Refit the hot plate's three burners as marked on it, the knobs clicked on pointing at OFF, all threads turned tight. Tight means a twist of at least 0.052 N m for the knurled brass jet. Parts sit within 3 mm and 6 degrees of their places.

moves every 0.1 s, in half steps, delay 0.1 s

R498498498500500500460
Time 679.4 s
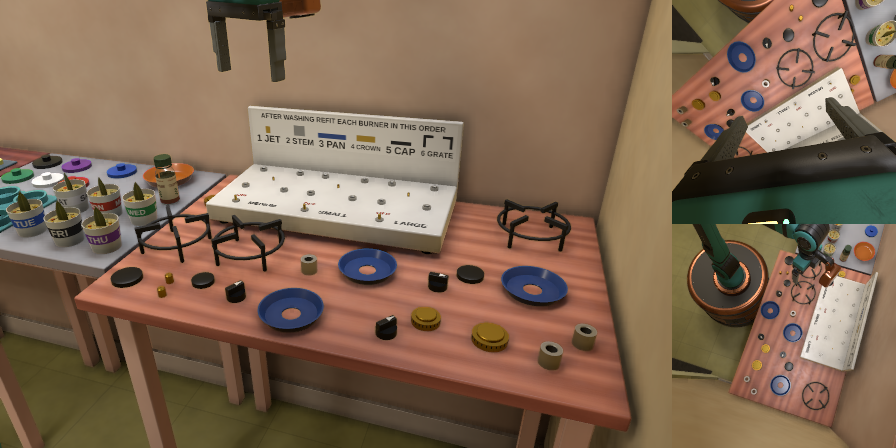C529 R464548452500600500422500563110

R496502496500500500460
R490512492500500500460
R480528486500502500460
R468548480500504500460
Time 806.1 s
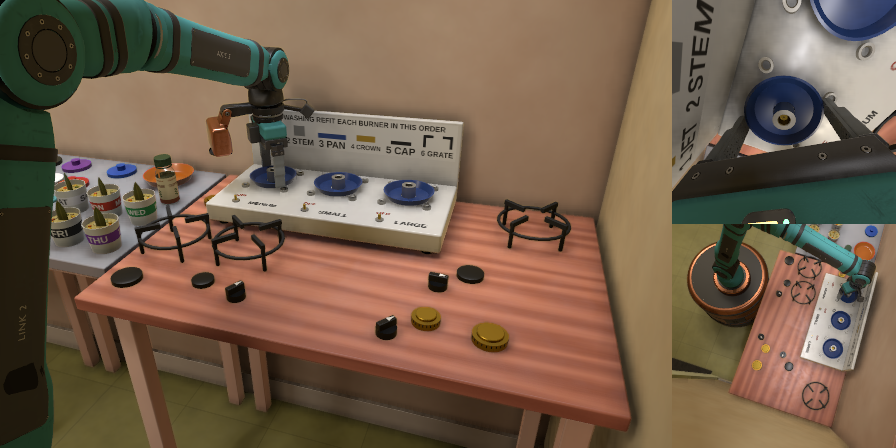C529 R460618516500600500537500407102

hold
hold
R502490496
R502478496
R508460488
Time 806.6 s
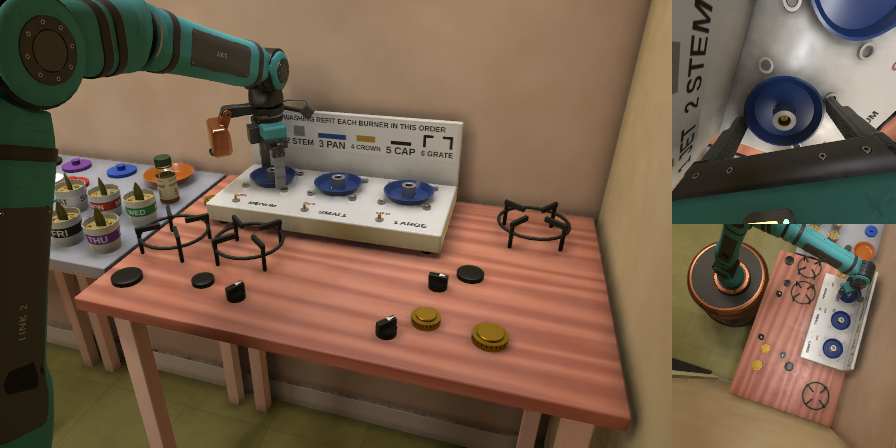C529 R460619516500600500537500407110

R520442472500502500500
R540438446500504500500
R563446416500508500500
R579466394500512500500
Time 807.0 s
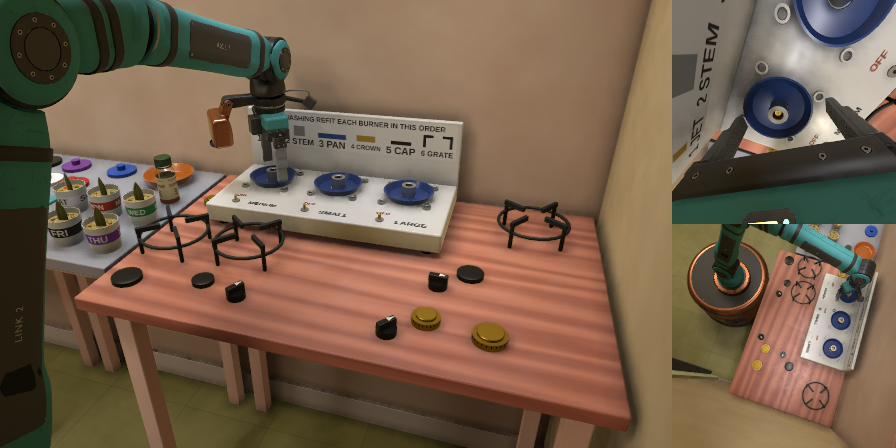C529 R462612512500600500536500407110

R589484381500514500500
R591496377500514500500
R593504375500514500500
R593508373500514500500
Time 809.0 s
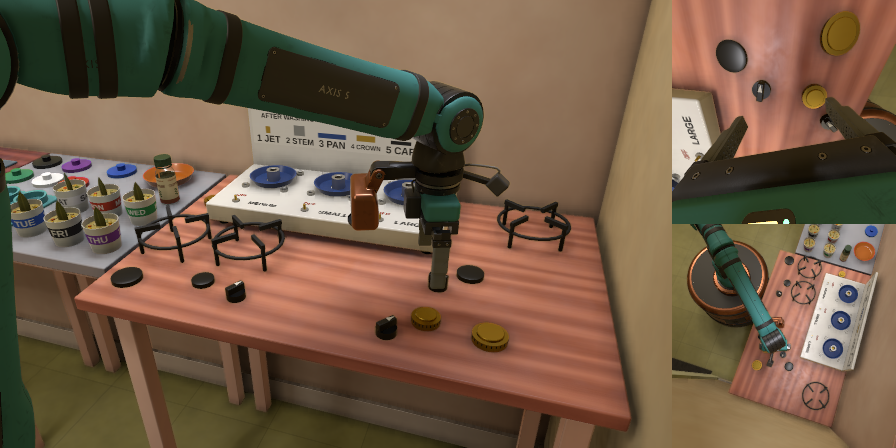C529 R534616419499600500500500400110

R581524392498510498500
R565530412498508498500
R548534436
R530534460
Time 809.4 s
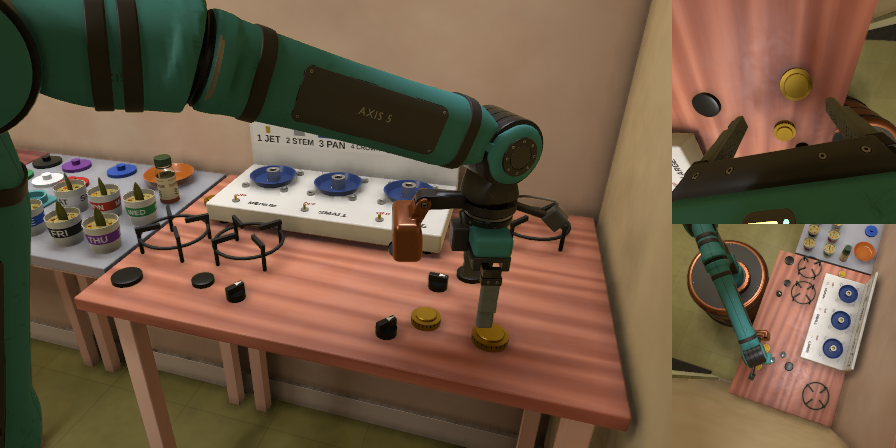C529 R547619401499600501494501400110

R514528480
R506518492
R500508498
hold
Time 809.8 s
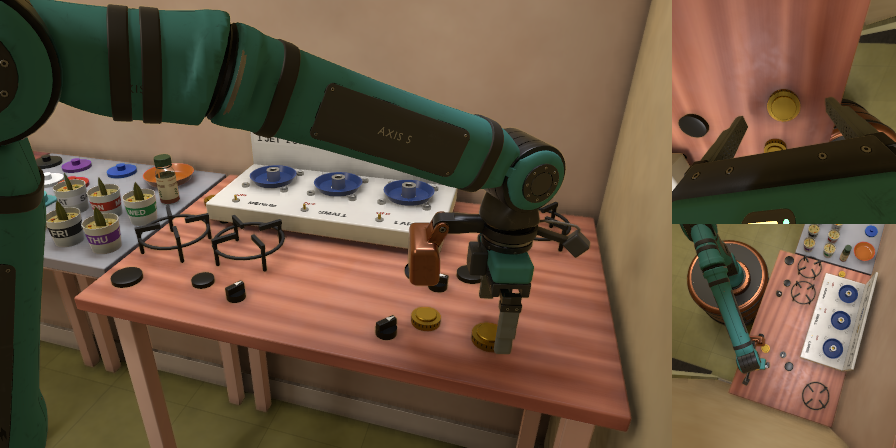C529 R551624396500600500493500400110

hold
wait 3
R496498500
R494498502
hold
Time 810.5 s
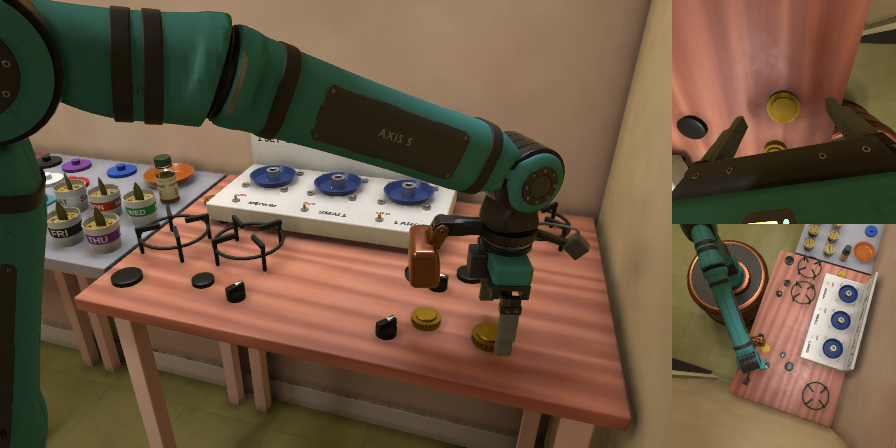C529 R551625396500600500493500400110

hold
hold
hold
R498502500500500500460
R498510500500500500460
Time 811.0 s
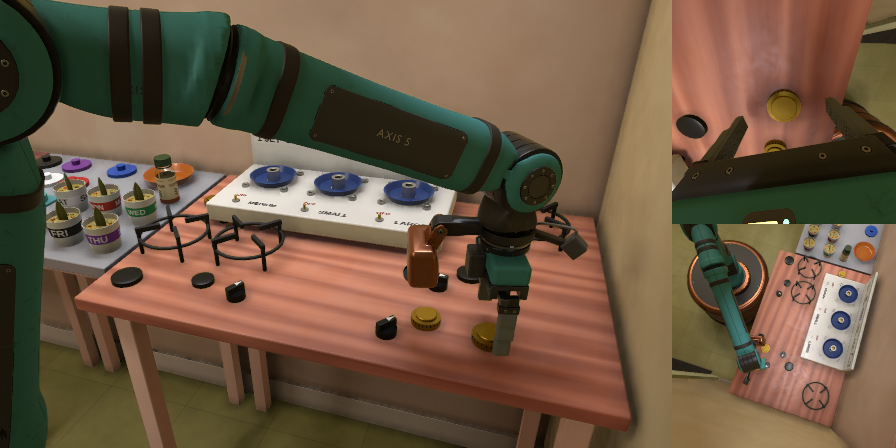C529 R551625396500600500493500400110

R498522500500500500461
R498530500
R498528500
R498522500
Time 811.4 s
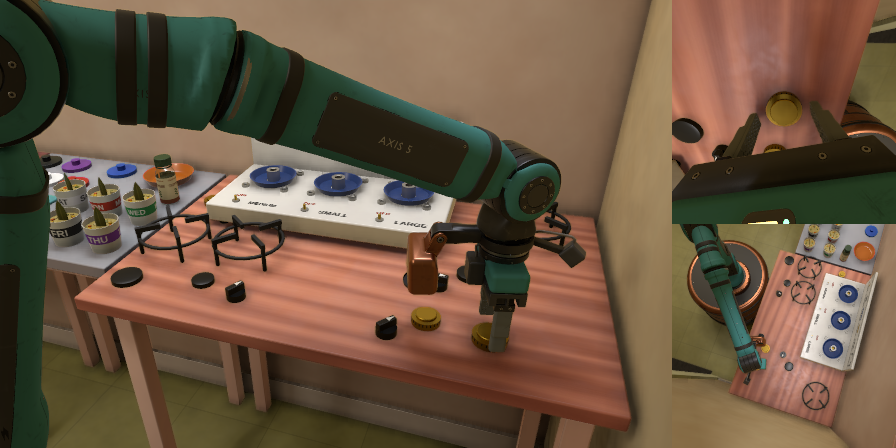C529 R551629396500600500493500400070

R496512500
R496506500
hold
hold
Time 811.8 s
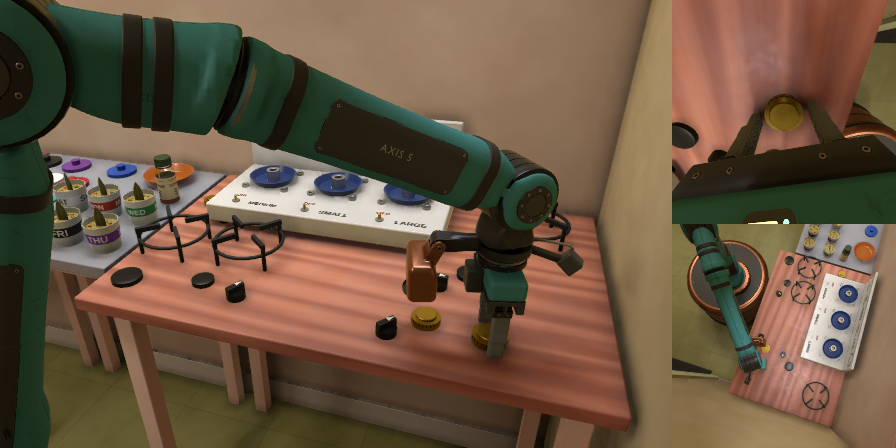C529 R551631397500600500493500400065

hold
R498498500500500500460
R498498500500500500460
R498498500500500500460
R498498500500500500490
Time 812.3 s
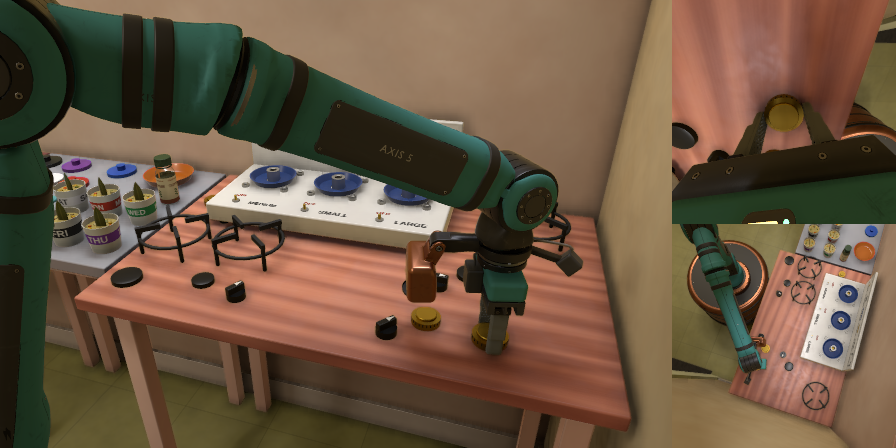C529 R551632397500600500493500400050

R498496500500500500490
R498486500500500500490
R498474504
R494458522500502498500
R488448548500504498500
R480444582500508500500
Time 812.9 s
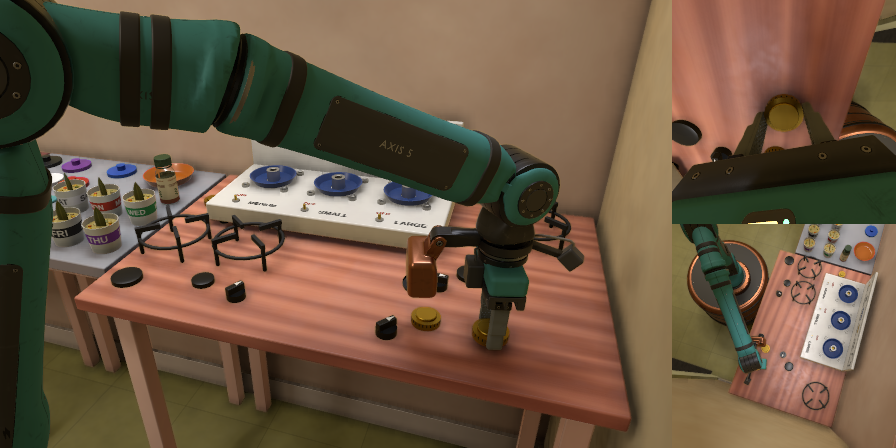C529 R551629397500600500493500400050

R475446612500510500500
R471452630500514500500
R471456640500514500500
R469460642502516500500
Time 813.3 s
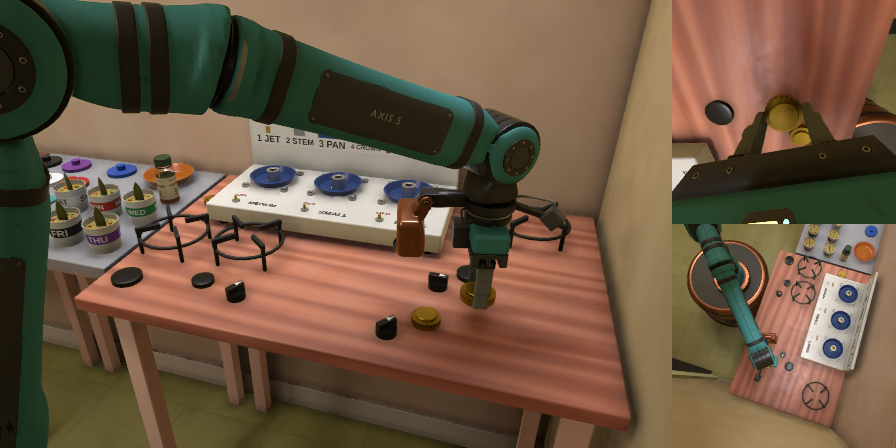C529 R548621412500600499488499401050

R469462644502514500500
R469464644502516500500
R469464644502514500500
R469466644502516500500
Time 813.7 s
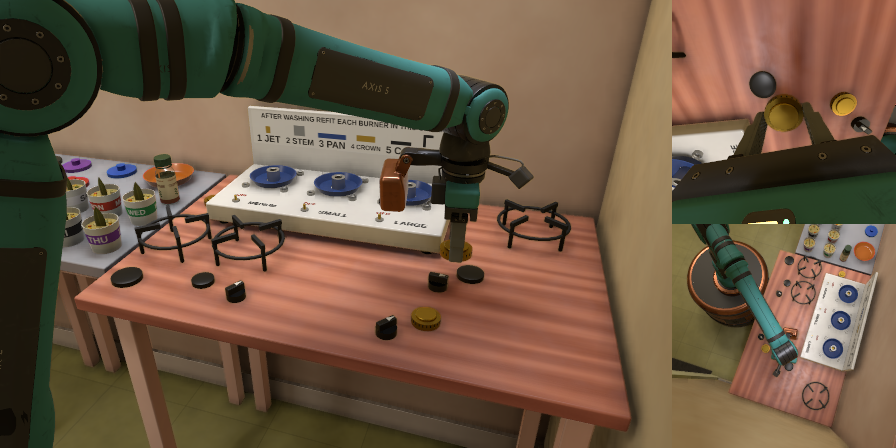C529 R543615434500600499480499402050

R469466644502514500500
R469464646502516500500
R469466646500514500500
R469468646500516500500
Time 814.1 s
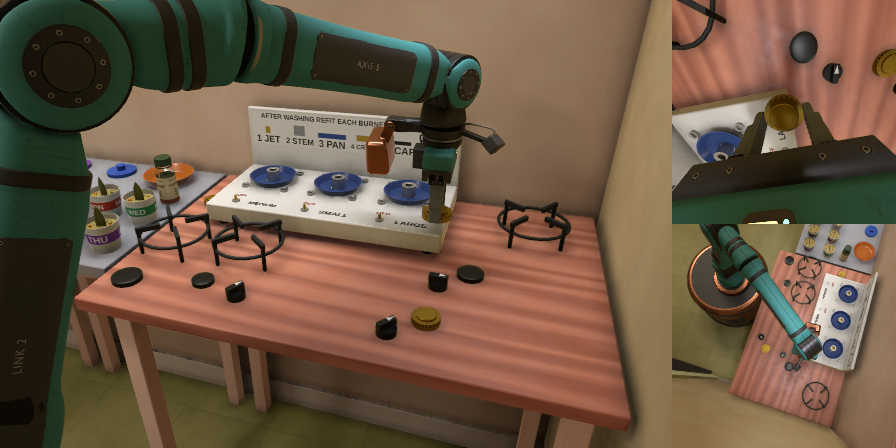C529 R539610457500600500472500404050

R469472642500514500500
R471478632502514500500
R475488616502510500500
R481504588
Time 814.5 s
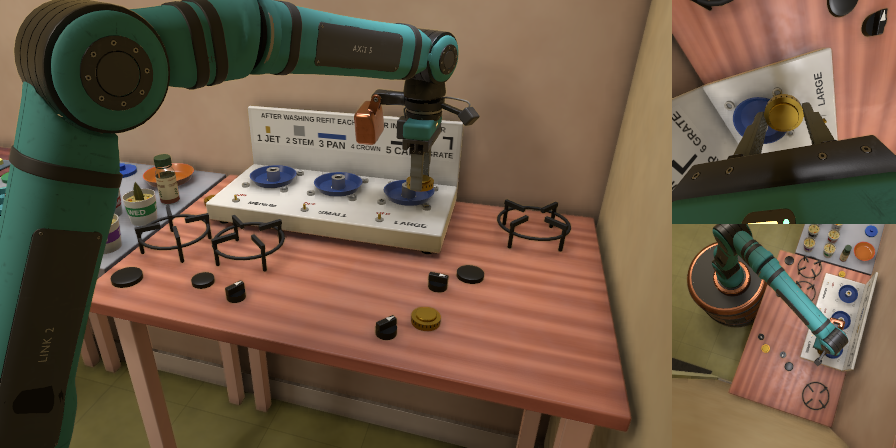C529 R534606480500600499464499407050

R486516558502504500500
R492520530
R496518512
R496510502
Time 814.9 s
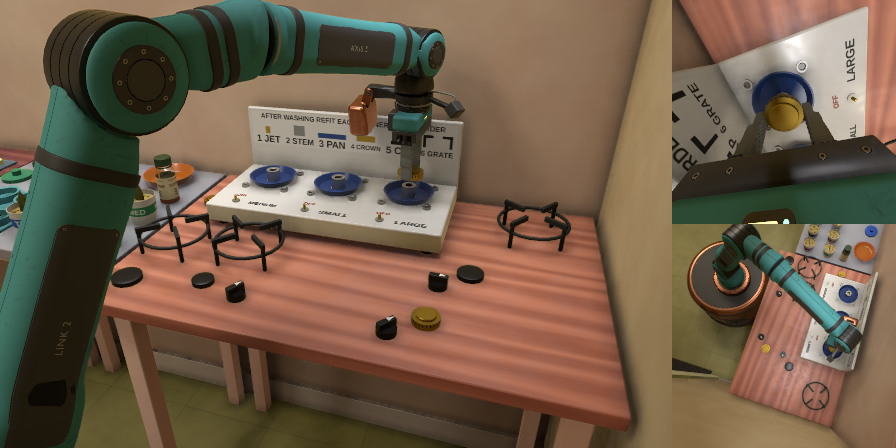C529 R532608492500600500461500408050

R498504500
hold
hold
hold
hold
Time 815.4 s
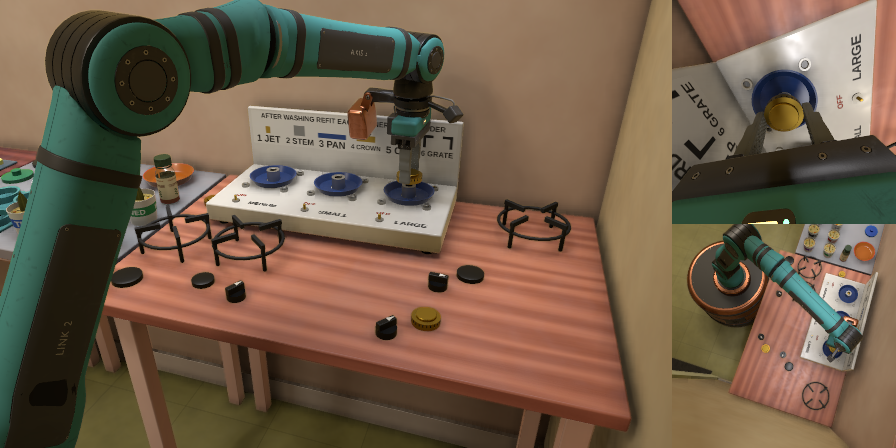C529 R532610492500600500461500408050

hold
hold
R500498498
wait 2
R498502498
R498506498
R496508498
R498510498
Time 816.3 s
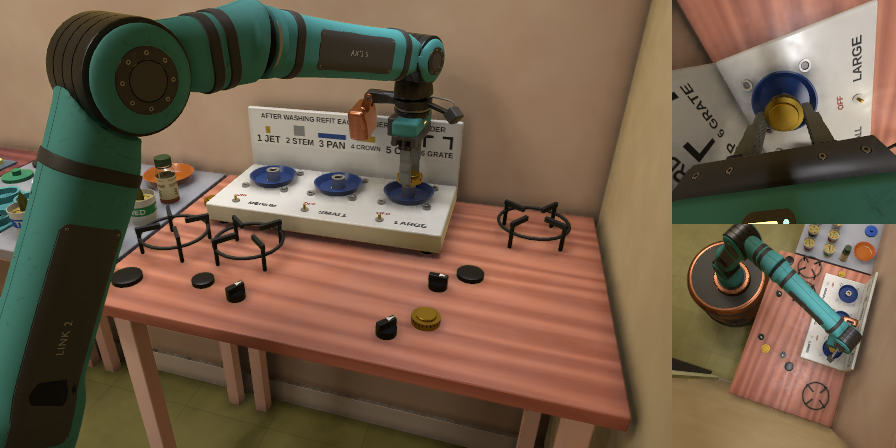C529 R532610492500600500461500408050

R498508498
R498508498
R498508500
R498506500
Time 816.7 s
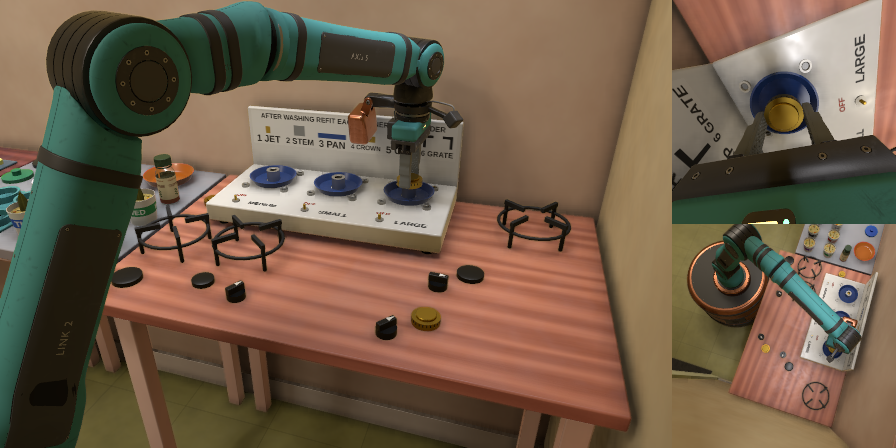C529 R532612492500600500461500408050

R498506500
R498506498
hold
hold
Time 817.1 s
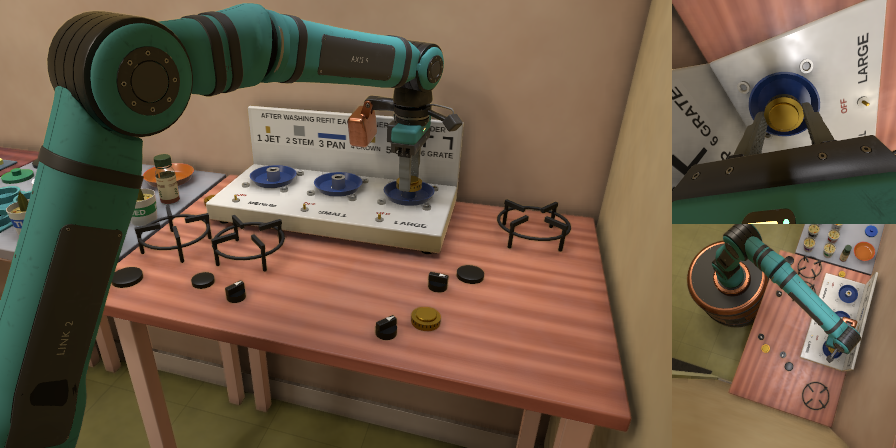C529 R532614492500600500461500408050

hold
R500500500500500500513
hold
hold
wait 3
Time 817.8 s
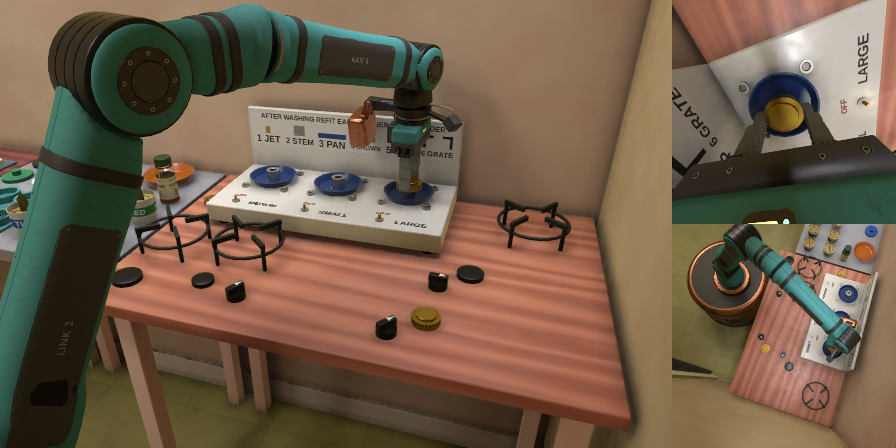C529 R532614492500600500461500408051

hold
hold
R498494498
R498484498
R498472496
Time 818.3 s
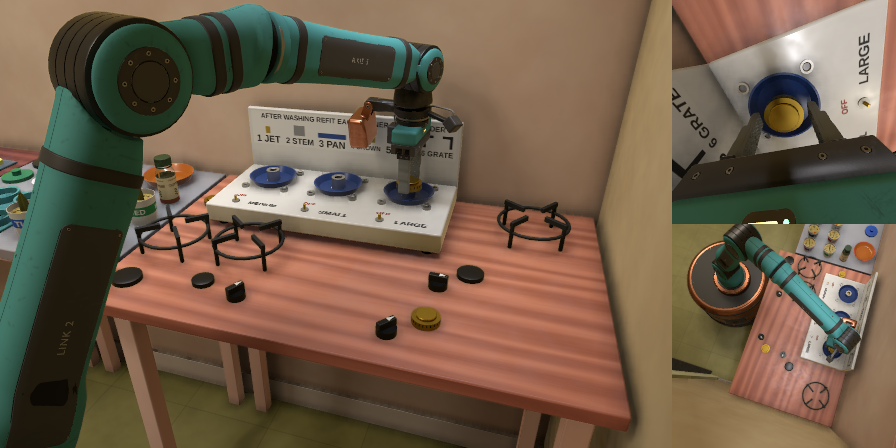C529 R532614492499600500461500408063

R498454484500506500500
R498442468500514500500
R498446442500526500500
R496458420500536498500
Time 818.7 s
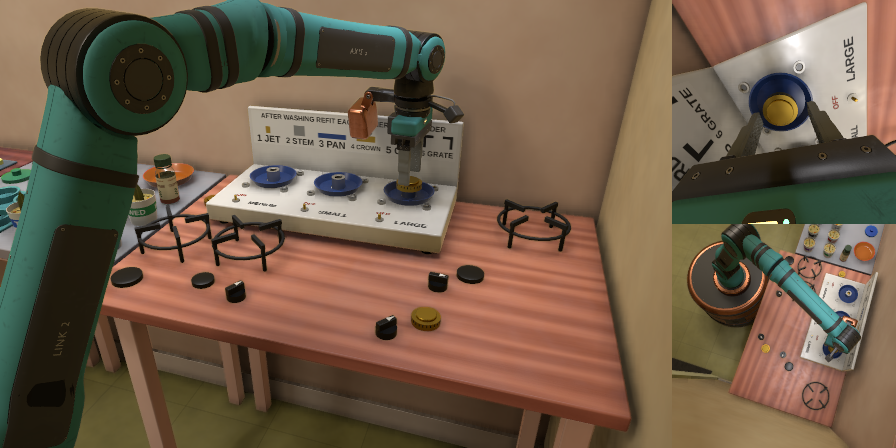C529 R532608489499600500457500410063

R495478404500544500500
R495490396500548500500
R495502394500548500500
R497508394498548500500
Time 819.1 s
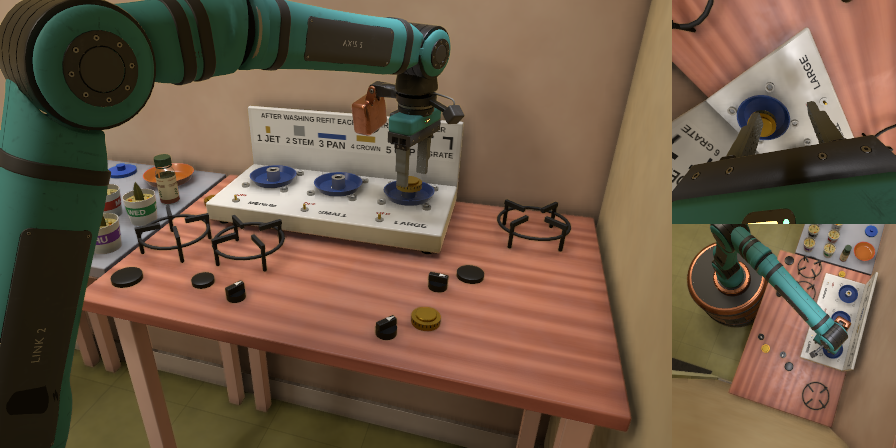C529 R531604475500600501437500422063

R495512394498548500500
R495514394498548500500
R495516396500548500500
R495516394500546500500
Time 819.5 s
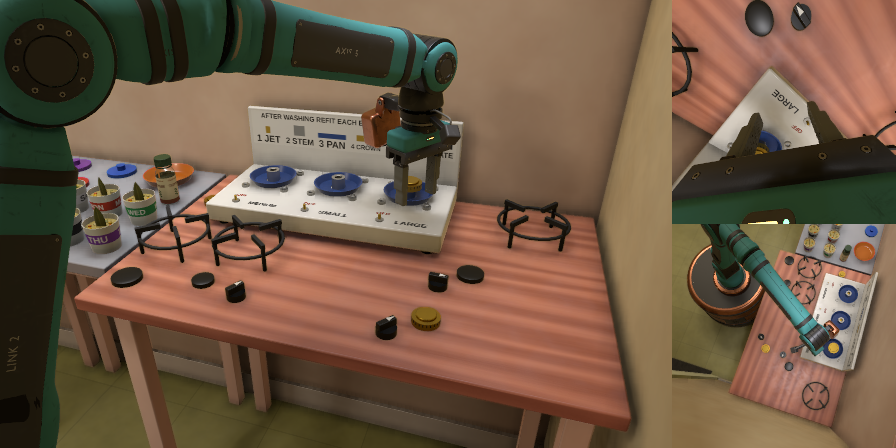C529 R531606459500600500419500441063

R493516396500546500500
R495516394500546498500
R493518396500548498500
R495518396500548500500
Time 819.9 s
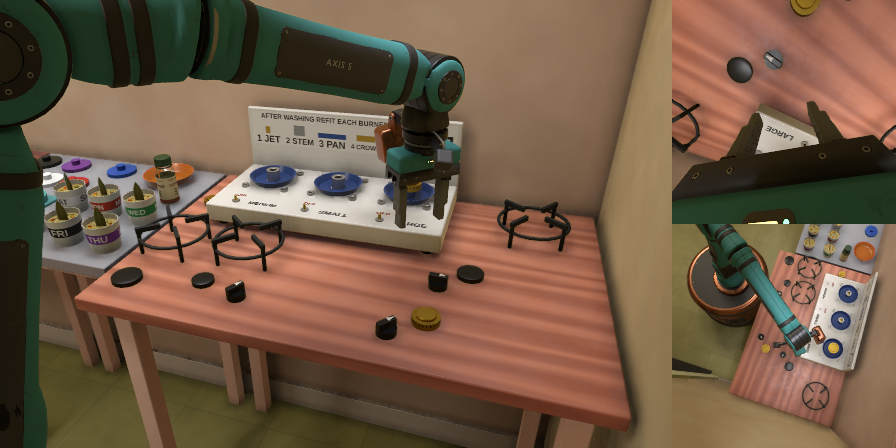C529 R530609442500600500407500463063

R495520396498548500500
R495520396498548500500
R495522396498548500500
R493524398500546500500
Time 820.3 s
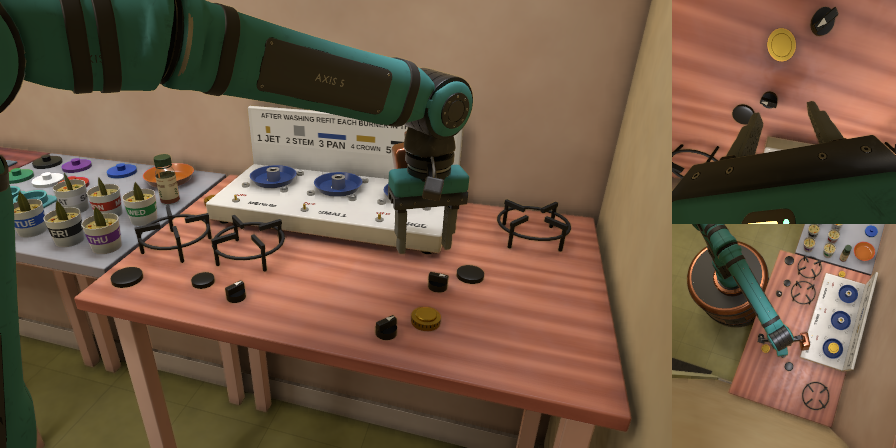C529 R530613426500600500401500489063

R493526406500542500500
R495530416500534500500
R496534438498524498500
R496536456
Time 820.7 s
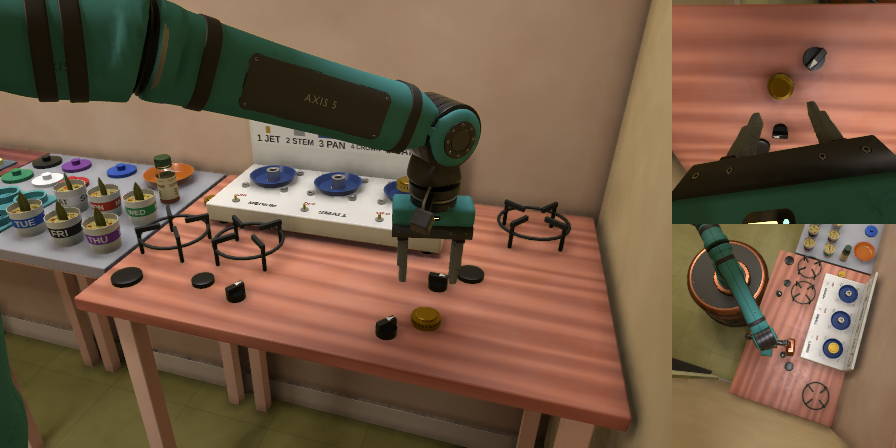C529 R530617411500600501401499511063

R498530478
R498522490500502500500
hold
R498504500
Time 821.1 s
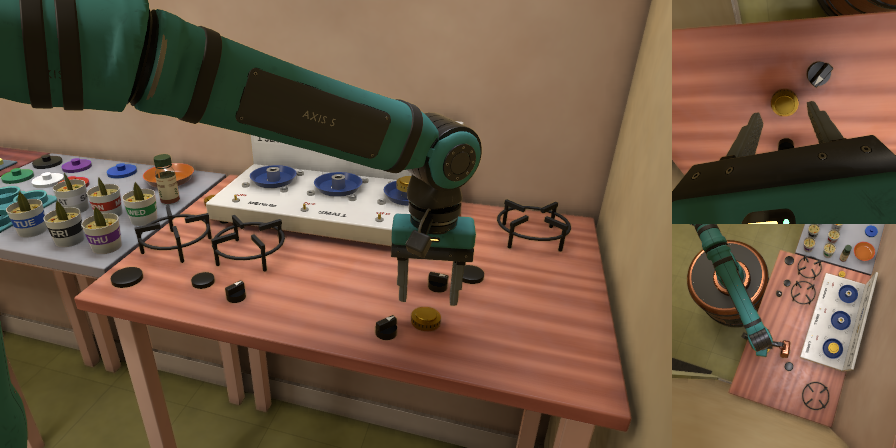C529 R529623407500600500401500515063

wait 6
R496498500
hold
hold
R498502500500500500495
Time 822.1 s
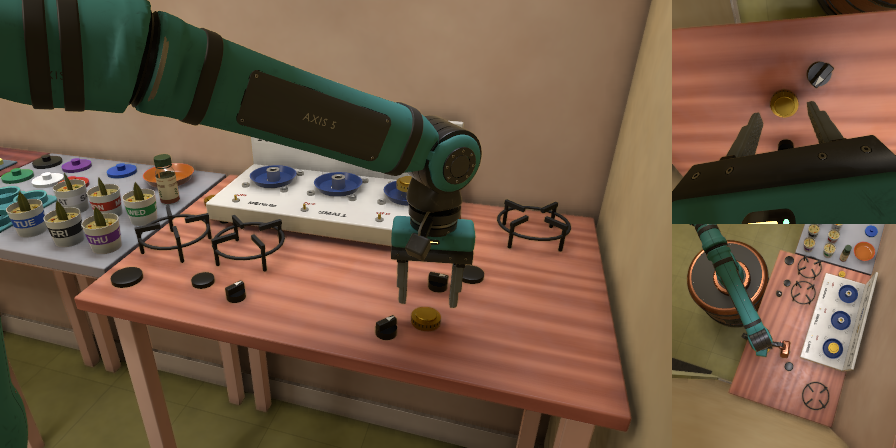C529 R529623407500600500401500516063

R498508500
R498518500
R496526500
R496532500
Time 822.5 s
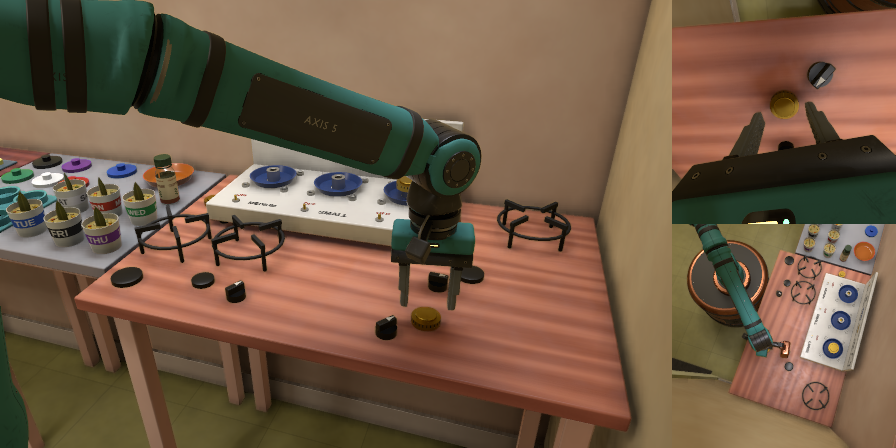C529 R529625407500600500401500516058

R496534500
R498528500
R498520500
hold
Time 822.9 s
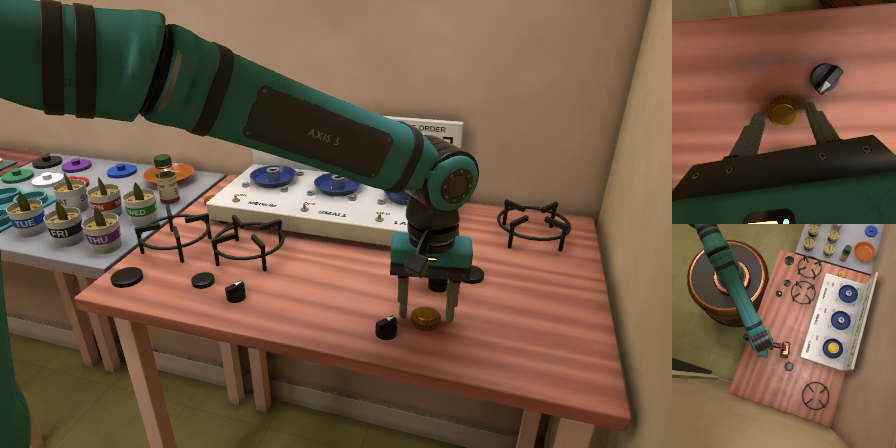C529 R529630407500600500401500516058

R498504500
hold
hold
hold
R498498498500500500460
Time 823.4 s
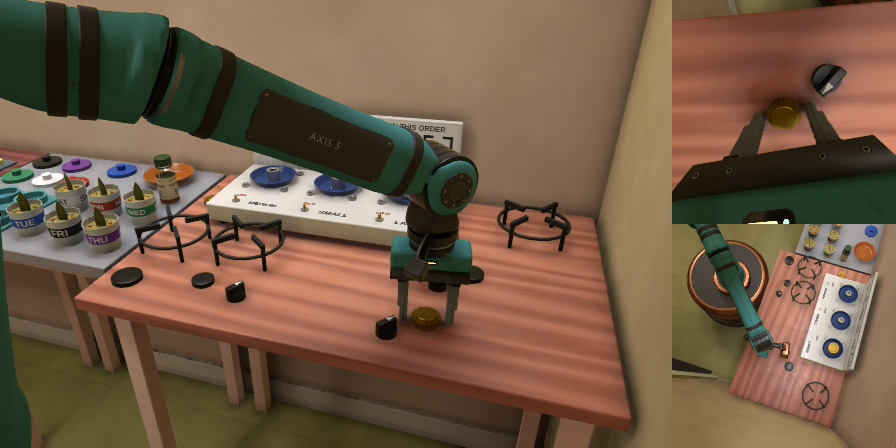C529 R529632407500600500401500516058

R498498498500500500460
R498498500500500500460
R498498500500500498490
R498496500500500498490
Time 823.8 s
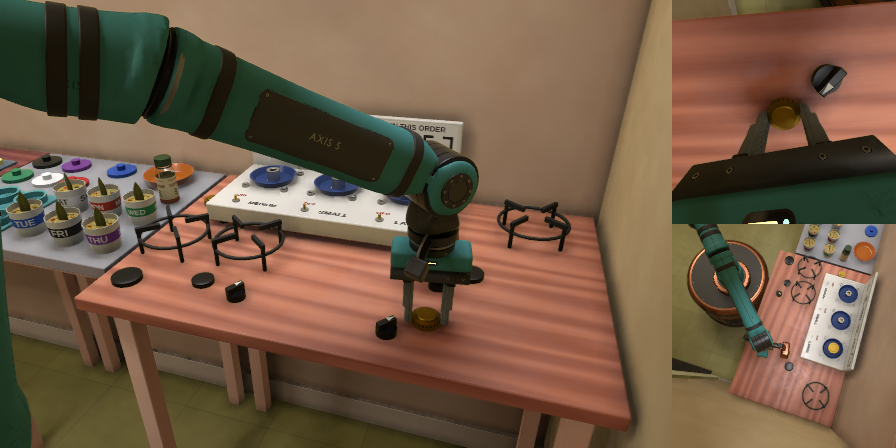C529 R529632407500600500401500516043

R496486500500500500490
R494474504
R484460522500504500500
R470450544500512500500
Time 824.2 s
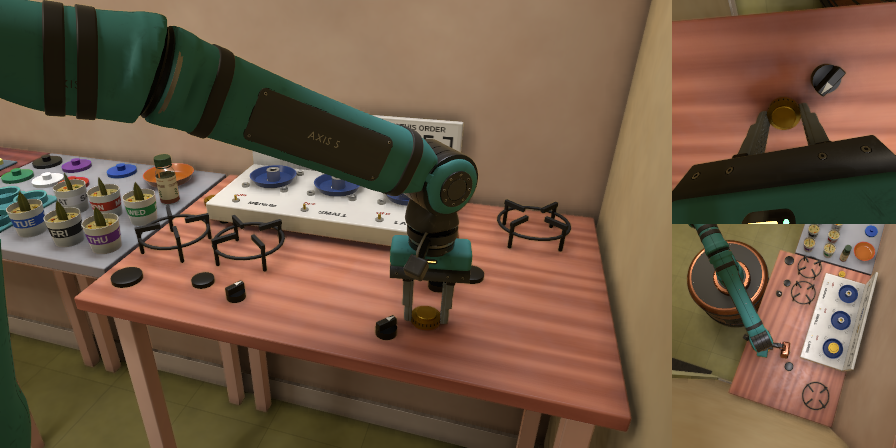C529 R529630407500600500401500516043

R452450570500522500500
R441454588500532500500
R433462600500540500500
R431468604500544500500
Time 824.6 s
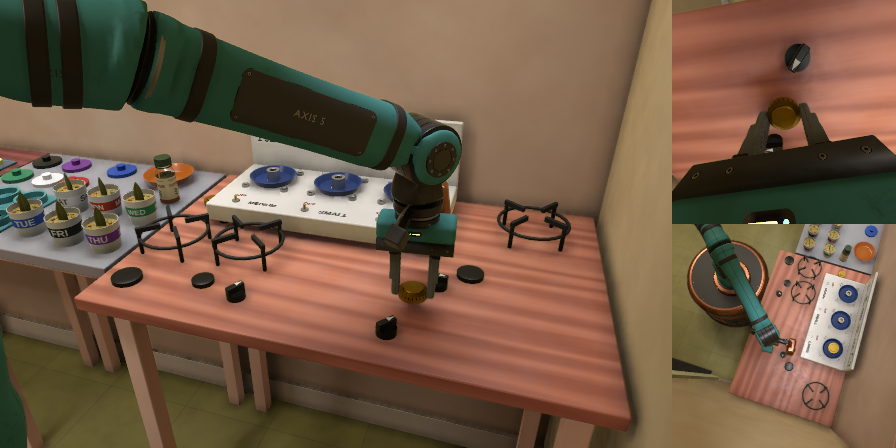C529 R524623416500600500403500525043

R429472606502544500500
R429474606502544500500
R429474608502544500500
R429476608500544500500
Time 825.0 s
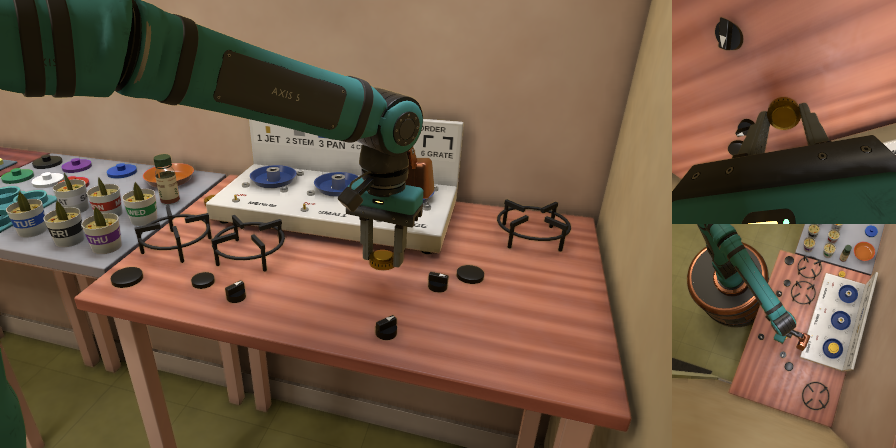C529 R513619433500600500412500547043

R429476608500544500500
R429478606500546500500
R429476606502546500500
R429476606502546500500
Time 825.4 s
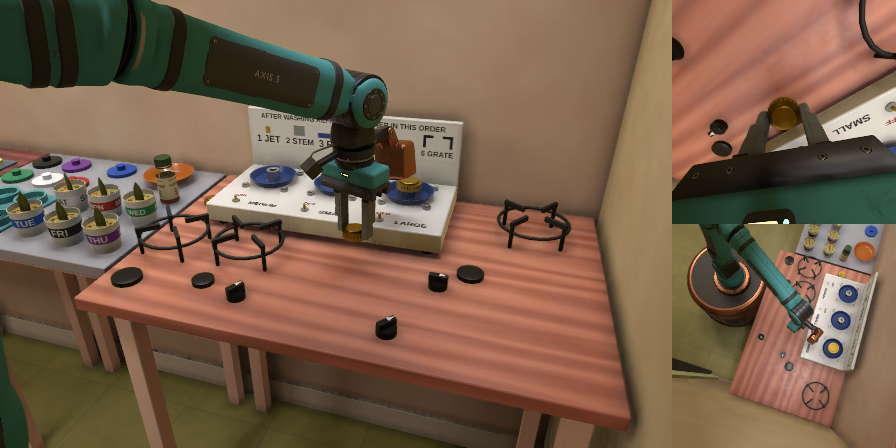C529 R502616450500600499426501567043

R431476606502544500500
R431474606502544500500
R429476606500544502500
R429476606500544502500
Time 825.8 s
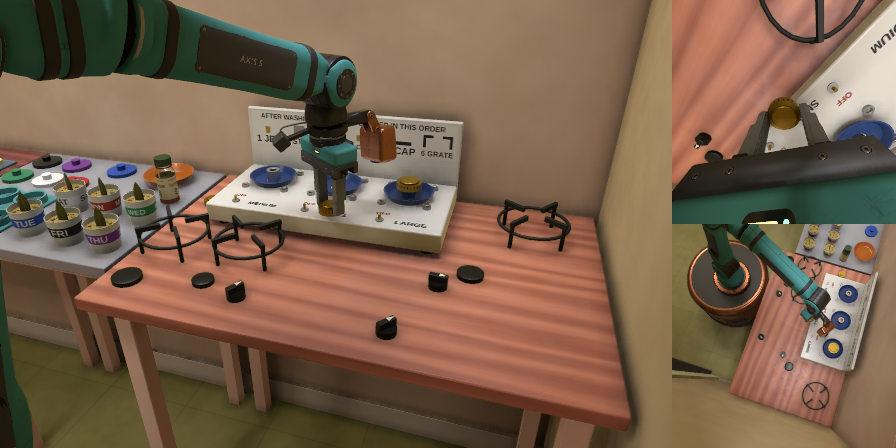C529 R491612467501600500444501583043

R429478608500544502500
R431476606502544500500
R431476606502544500500
R431476606502546500500
